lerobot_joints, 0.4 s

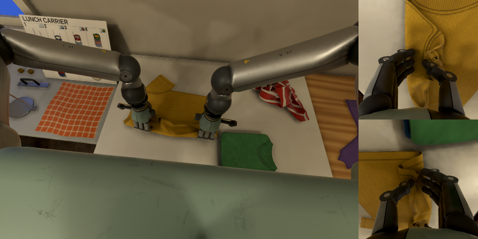R joints 92 21 -121 117 -61 -11 5, 379 -81 853, -2 2 -100, -100 5 2, 13, tips 0 -16 145, 23 14 146, 0 14 146, -23 14 146. L joints 86 40 -114 119 -68 -15 -23, 393 179 850, -1 0 -100, 98 -18 -1, 13, tips 0 16 145, 23 -15 147, 0 -15 147, -23 -15 146. Torso joints 790. Base. Head 6 64. Camera 117 7 1495, 43 4 -90, 10 -100 0
{"right_j1.pos": 91.8, "right_j2.pos": 21.1, "right_j3.pos": -120.9, "right_j4.pos": 117.3, "right_j5.pos": -60.5, "right_j6.pos": -11.0, "right_j7.pos": 5.4, "right_grip.pos": 10, "right_thumb_x.pos": 0.0, "right_thumb_y.pos": -16.4, "right_thumb_z.pos": 144.9, "right_index_x.pos": 23.0, "right_index_y.pos": 14.5, "right_index_z.pos": 146.5, "right_middle_x.pos": 0.0, "right_middle_y.pos": 14.4, "right_middle_z.pos": 146.5, "right_ring_x.pos": -23.0, "right_ring_y.pos": 14.0, "right_ring_z.pos": 146.5, "left_j1.pos": 85.8, "left_j2.pos": 39.6, "left_j3.pos": -114.3, "left_j4.pos": 119.1, "left_j5.pos": -67.7, "left_j6.pos": -15.2, "left_j7.pos": -22.9, "left_grip.pos": 10, "left_thumb_x.pos": 0.0, "left_thumb_y.pos": 16.1, "left_thumb_z.pos": 144.7, "left_index_x.pos": 23.0, "left_index_y.pos": -14.6, "left_index_z.pos": 146.9, "left_middle_x.pos": 0.0, "left_middle_y.pos": -14.7, "left_middle_z.pos": 146.7, "left_ring_x.pos": -23.0, "left_ring_y.pos": -14.6, "left_ring_z.pos": 146.4, "t1.pos": 790.0, "forward.pos": 0.0, "left.pos": 0.0, "turn_left.pos": 0.0, "pan.pos": 5.6, "tilt.pos": 64.3}

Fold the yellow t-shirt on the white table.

{"right_j1.pos": 89.9, "right_j2.pos": 20.6, "right_j3.pos": -121.8, "right_j4.pos": 115.3, "right_j5.pos": -59.4, "right_j6.pos": -12.6, "right_j7.pos": 3.8, "right_grip.pos": 10, "right_thumb_x.pos": 0.0, "right_thumb_y.pos": -16.1, "right_thumb_z.pos": 144.5, "right_index_x.pos": 23.0, "right_index_y.pos": 14.1, "right_index_z.pos": 146.5, "right_middle_x.pos": 0.0, "right_middle_y.pos": 14.9, "right_middle_z.pos": 147.2, "right_ring_x.pos": -23.0, "right_ring_y.pos": 14.3, "right_ring_z.pos": 146.6, "left_j1.pos": 84.3, "left_j2.pos": 38.7, "left_j3.pos": -114.9, "left_j4.pos": 117.5, "left_j5.pos": -66.9, "left_j6.pos": -16.2, "left_j7.pos": -23.7, "left_grip.pos": 11, "left_thumb_x.pos": 0.0, "left_thumb_y.pos": 16.7, "left_thumb_z.pos": 144.5, "left_index_x.pos": 23.0, "left_index_y.pos": -15.1, "left_index_z.pos": 146.7, "left_middle_x.pos": 0.0, "left_middle_y.pos": -14.3, "left_middle_z.pos": 146.2, "left_ring_x.pos": -23.0, "left_ring_y.pos": -15.1, "left_ring_z.pos": 146.8, "t1.pos": 789.8, "forward.pos": 0.1, "left.pos": -0.2, "turn_left.pos": 0.0, "pan.pos": 5.6, "tilt.pos": 64.2}
